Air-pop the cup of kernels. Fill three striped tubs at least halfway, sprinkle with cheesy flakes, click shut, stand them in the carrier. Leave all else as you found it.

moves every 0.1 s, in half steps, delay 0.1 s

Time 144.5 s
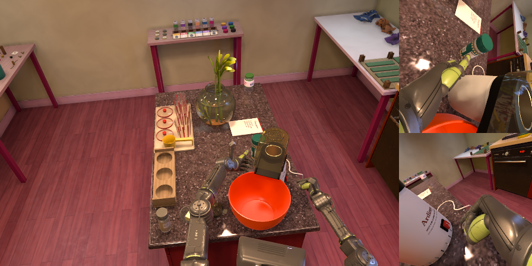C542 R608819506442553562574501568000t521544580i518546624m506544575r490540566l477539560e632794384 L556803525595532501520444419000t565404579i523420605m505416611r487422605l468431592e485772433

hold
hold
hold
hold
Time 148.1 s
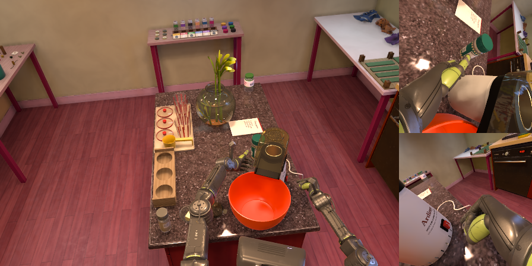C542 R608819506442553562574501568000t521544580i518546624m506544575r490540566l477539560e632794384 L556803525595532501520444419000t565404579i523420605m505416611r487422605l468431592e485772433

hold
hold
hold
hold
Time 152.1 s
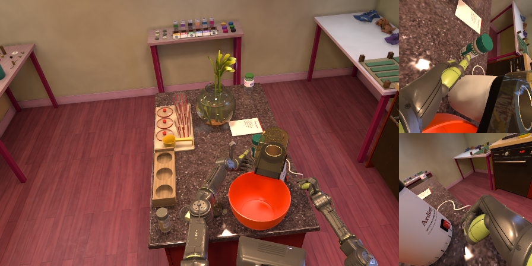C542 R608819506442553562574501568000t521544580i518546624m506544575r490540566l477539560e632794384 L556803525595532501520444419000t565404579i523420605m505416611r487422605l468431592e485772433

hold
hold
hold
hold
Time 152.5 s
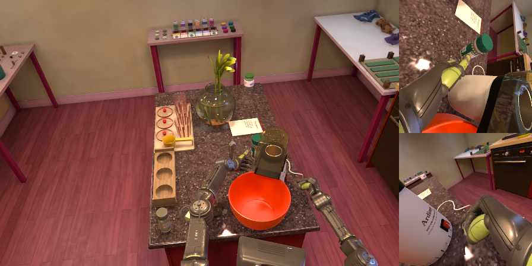C542 R608819506442553562574501568000t521544580i518546624m506544575r490540566l477539560e632794384 L556803525595532501520444419000t565404579i523420605m505416611r487422605l468431592e485772433

hold
hold
hold
hold
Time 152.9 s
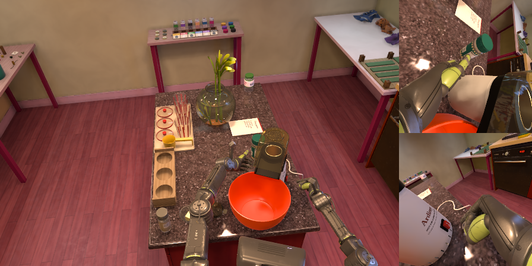C542 R608819506442553562574501568000t521544580i518546624m506544575r490540566l477539560e632794384 L556803525595532501520444419000t565404579i523420605m505416611r487422605l468431592e485772433

hold
hold
hold
hold
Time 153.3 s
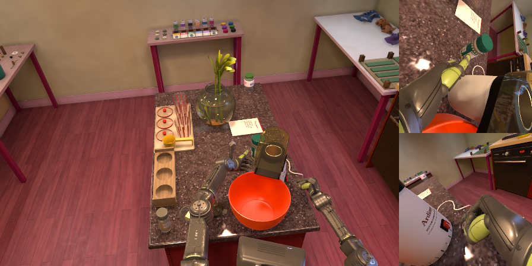C542 R608819506442553562574501568000t521544580i518546624m506544575r490540566l477539560e632794384 L556803525595532501520444419000t565404579i523420605m505416611r487422605l468431592e485772433

hold
hold
hold
hold
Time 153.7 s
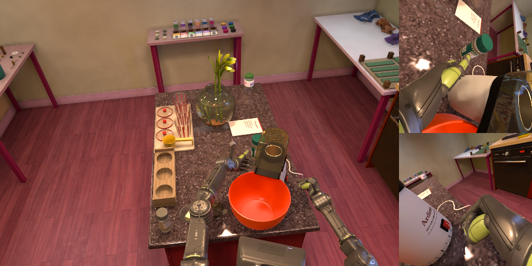C542 R608819506442553562574501568000t521544580i518546624m506544575r490540566l477539560e632794384 L556803525595532501520444419000t565404579i523420605m505416611r487422605l468431592e485772433

hold
hold
hold
hold
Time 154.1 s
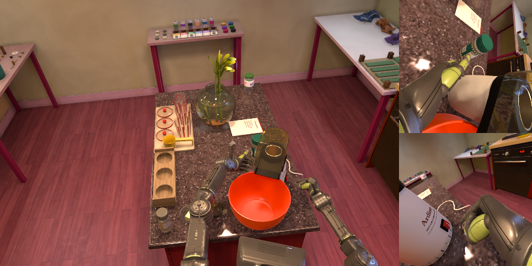C542 R608819506442553562574501568000t521544580i518546624m506544575r490540566l477539560e632794384 L556803525595532501520444419000t565404579i523420605m505416611r487422605l468431592e485772433

hold
hold
hold
hold
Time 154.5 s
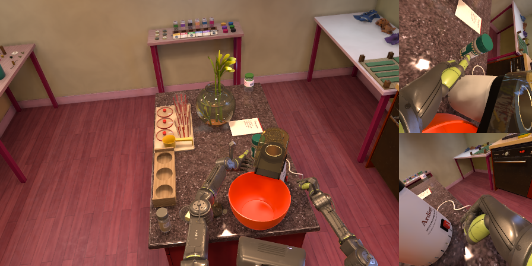C542 R608819506442553562574501568000t521544580i518546624m506544575r490540566l477539560e632794384 L556803525595532501520444419000t565404579i523420605m505416611r487422605l468431592e485772433

hold
hold
hold
hold
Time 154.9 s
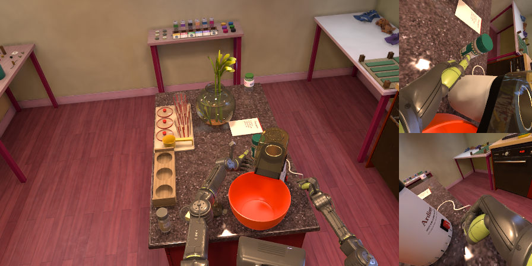C542 R608819506442553562574501568000t521544580i518546624m506544575r490540566l477539560e632794384 L556803525595532501520444419000t565404579i523420605m505416611r487422605l468431592e485772433

hold
hold
hold
hold
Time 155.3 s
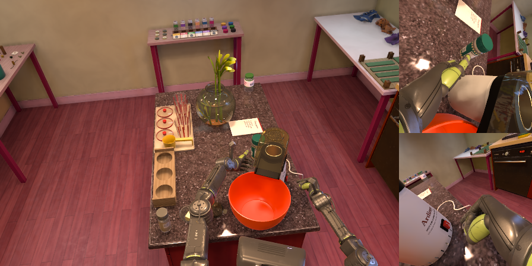C542 R608819506442553562574501568000t521544580i518546624m506544575r490540566l477539560e632794384 L556803525595532501520444419000t565404579i523420605m505416611r487422605l468431592e485772433

hold
hold
hold
hold
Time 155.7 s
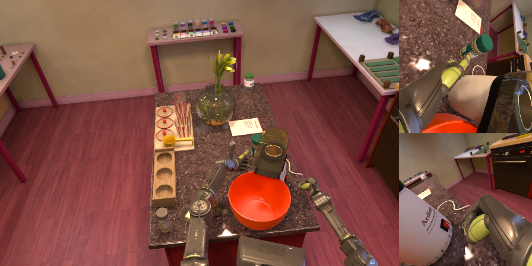C542 R608819506442553562574501568000t521544580i518546624m506544575r490540566l477539560e632794384 L556803525595532501520444419000t565404579i523420605m505416611r487422605l468431592e485772433

hold
hold
hold
hold
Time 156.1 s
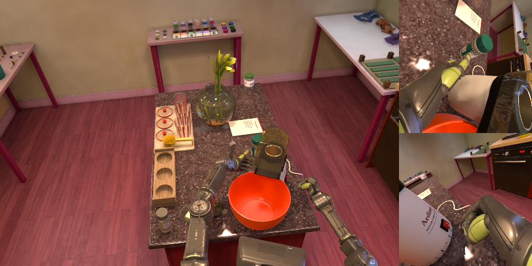C542 R608819506442553562574501568000t521544580i518546624m506544575r490540566l477539560e632794384 L556803525595532501520444419000t565404579i523420605m505416611r487422605l468431592e485772433

hold
hold
hold
hold
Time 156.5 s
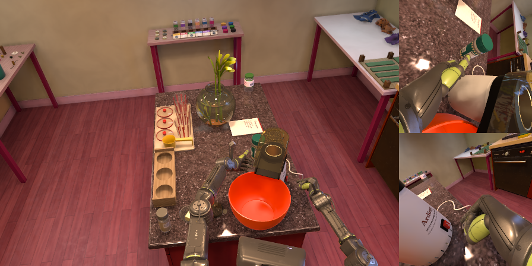C542 R608819506442553562574501568000t521544580i518546624m506544575r490540566l477539560e632794384 L556803525595532501520444419000t565404579i523420605m505416611r487422605l468431592e485772433

hold
hold
hold
hold
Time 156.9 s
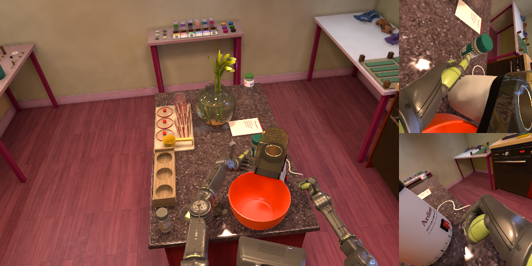C542 R608819506442553562574501568000t521544580i518546624m506544575r490540566l477539560e632794384 L556803525595532501520444419000t565404579i523420605m505416611r487422605l468431592e485772433

hold
hold
hold
hold
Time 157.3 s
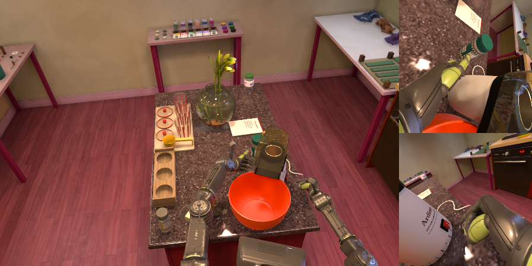C542 R608819506442553562574501568000t521544580i518546624m506544575r490540566l477539560e632794384 L556803525595532501520444419000t565404579i523420605m505416611r487422605l468431592e485772433

hold
hold
hold
hold
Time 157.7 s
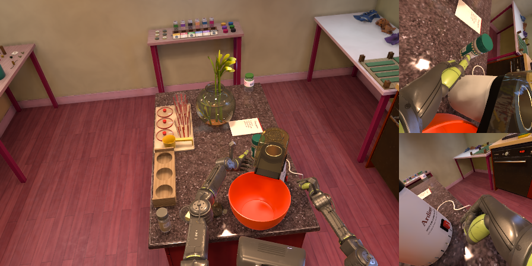C542 R608819506442553562574501568000t521544580i518546624m506544575r490540566l477539560e632794384 L556803525595532501520444419000t565404579i523420605m505416611r487422605l468431592e485772433

hold
hold
hold
hold
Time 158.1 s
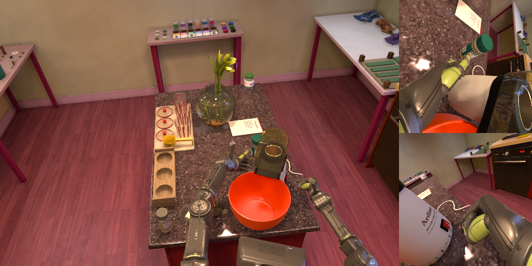C542 R608819506442553562574501568000t521544580i518546624m506544575r490540566l477539560e632794384 L556803525595532501520444419000t565404579i523420605m505416611r487422605l468431592e485772433

hold
hold
hold
hold
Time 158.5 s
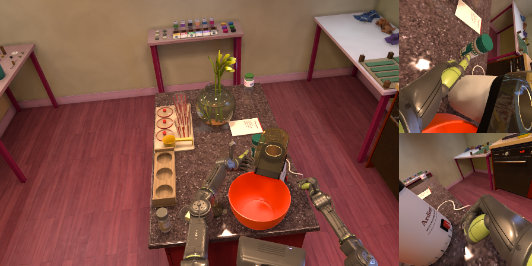C542 R608819506442553562574501568000t521544580i518546624m506544575r490540566l477539560e632794384 L556803525595532501520444419000t565404579i523420605m505416611r487422605l468431592e485772433

hold
hold
hold
hold
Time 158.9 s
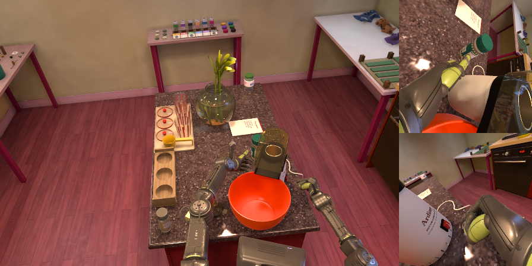C542 R608819506442553562574501568000t521544580i518546624m506544575r490540566l477539560e632794384 L556803525595532501520444419000t565404579i523420605m505416611r487422605l468431592e485772433

hold
hold
hold
hold
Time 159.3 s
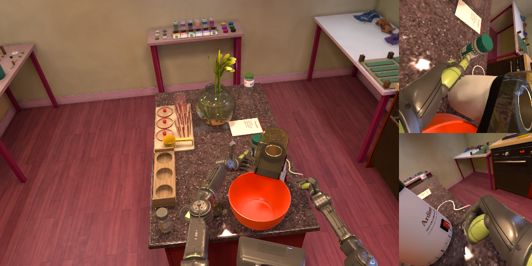C542 R608819506442553562574501568000t521544580i518546624m506544575r490540566l477539560e632794384 L556803525595532501520444419000t565404579i523420605m505416611r487422605l468431592e485772433

hold
hold
hold
hold
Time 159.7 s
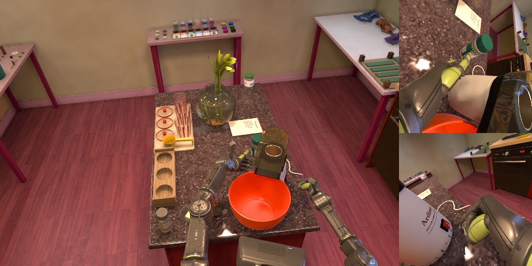C542 R608819506442553562574501568000t521544580i518546624m506544575r490540566l477539560e632794384 L556803525595532501520444419000t565404579i523420605m505416611r487422605l468431592e485772433

hold
hold
hold
hold
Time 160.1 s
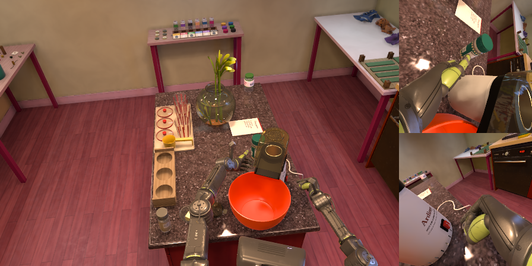C542 R608819506442553562574501568000t521544580i518546624m506544575r490540566l477539560e632794384 L556803525595532501520444419000t565404579i523420605m505416611r487422605l468431592e485772433

hold
hold
hold
hold
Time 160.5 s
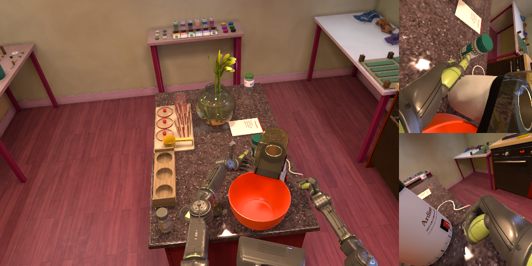C542 R608819506442553562574501568000t521544580i518546624m506544575r490540566l477539560e632794384 L556803525595532501520444419000t565404579i523420605m505416611r487422605l468431592e485772433

hold
hold
hold
hold
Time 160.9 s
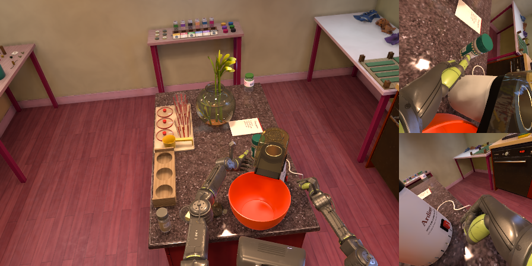C542 R608819506442553562574501568000t521544580i518546624m506544575r490540566l477539560e632794384 L556803525595532501520444419000t565404579i523420605m505416611r487422605l468431592e485772433

hold
hold
hold
hold
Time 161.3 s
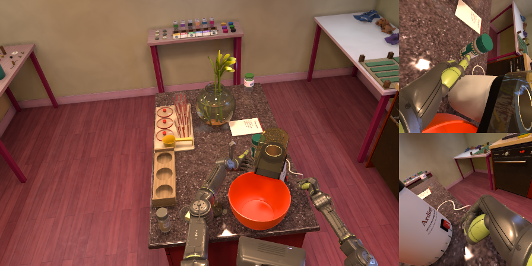C542 R608819506442553562574501568000t521544580i518546624m506544575r490540566l477539560e632794384 L556803525595532501520444419000t565404579i523420605m505416611r487422605l468431592e485772433

hold
hold
hold
hold
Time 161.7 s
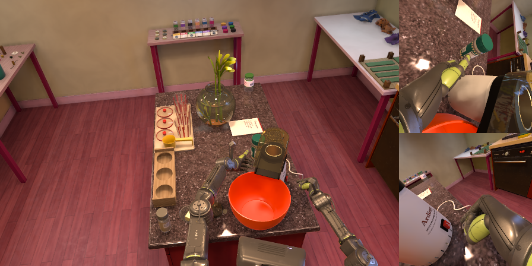C542 R608819506442553562574501568000t521544580i518546624m506544575r490540566l477539560e632794384 L556803525595532501520444419000t565404579i523420605m505416611r487422605l468431592e485772433

hold
hold
hold
hold
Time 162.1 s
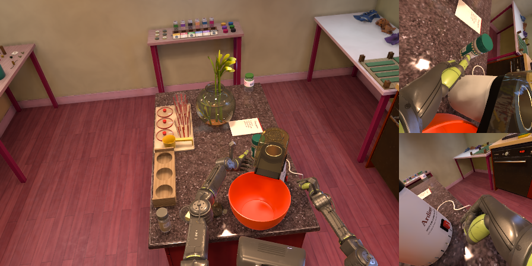C542 R608819506442553562574501568000t521544580i518546624m506544575r490540566l477539560e632794384 L556803525595532501520444419000t565404579i523420605m505416611r487422605l468431592e485772433

hold
hold
hold
hold
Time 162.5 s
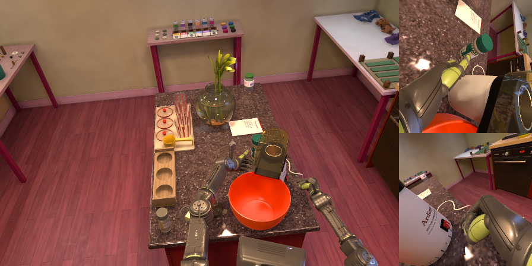C542 R608819506442553562574501568000t521544580i518546624m506544575r490540566l477539560e632794384 L556803525595532501520444419000t565404579i523420605m505416611r487422605l468431592e485772433

hold
hold
hold
hold
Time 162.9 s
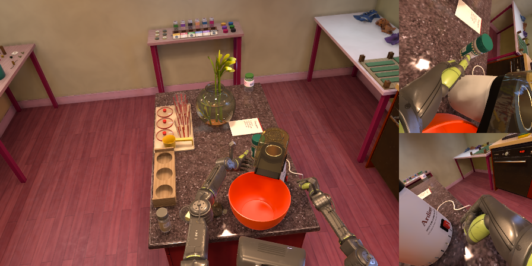C542 R608819506442553562574501568000t521544580i518546624m506544575r490540566l477539560e632794384 L556803525595532501520444419000t565404579i523420605m505416611r487422605l468431592e485772433

hold
hold
hold
hold
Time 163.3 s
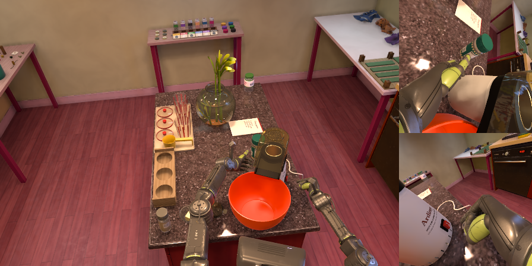C542 R608819506442553562574501568000t521544580i518546624m506544575r490540566l477539560e632794384 L556803525595532501520444419000t565404579i523420605m505416611r487422605l468431592e485772433

hold
hold
hold
hold
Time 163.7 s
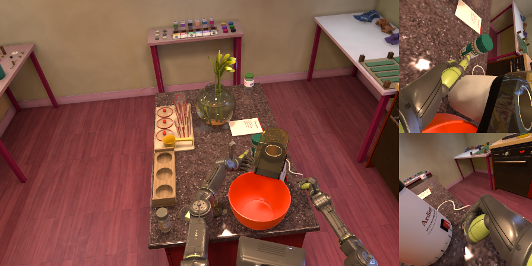C542 R608819506442553562574501568000t521544580i518546624m506544575r490540566l477539560e632794384 L556803525595532501520444419000t565404579i523420605m505416611r487422605l468431592e485772433

hold
hold
hold
hold
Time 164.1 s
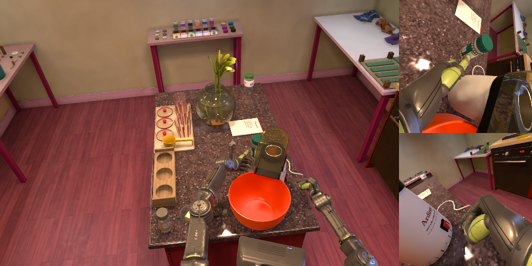C542 R608819506442553562574501568000t521544580i518546624m506544575r490540566l477539560e632794384 L556803525595532501520444419000t565404579i523420605m505416611r487422605l468431592e485772433

hold
hold
hold
hold
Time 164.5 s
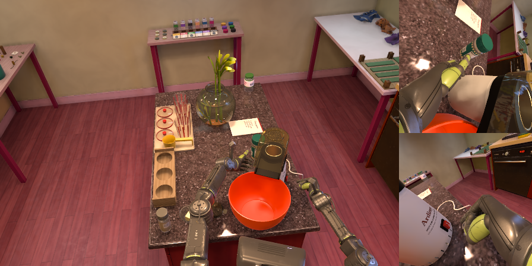C542 R608819506442553562574501568000t521544580i518546624m506544575r490540566l477539560e632794384 L556803525595532501520444419000t565404579i523420605m505416611r487422605l468431592e485772433

hold
hold
hold
hold
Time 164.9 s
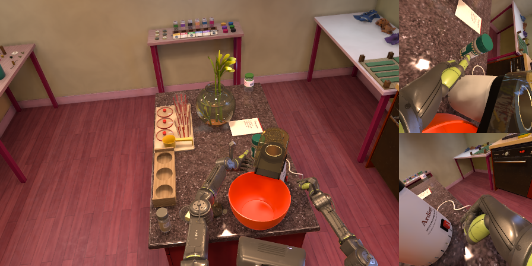C542 R608819506442553562574501568000t521544580i518546624m506544575r490540566l477539560e632794384 L556803525595532501520444419000t565404579i523420605m505416611r487422605l468431592e485772433

hold
hold
hold
hold
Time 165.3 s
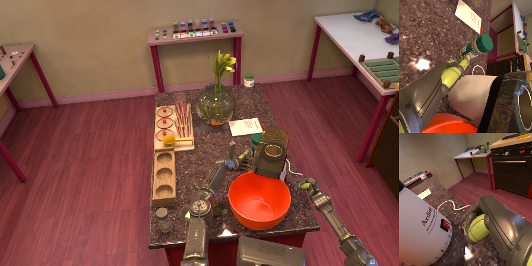C542 R608819506442553562574501568000t521544580i518546624m506544575r490540566l477539560e632794384 L556803525595532501520444419000t565404579i523420605m505416611r487422605l468431592e485772433

hold
hold
hold
hold
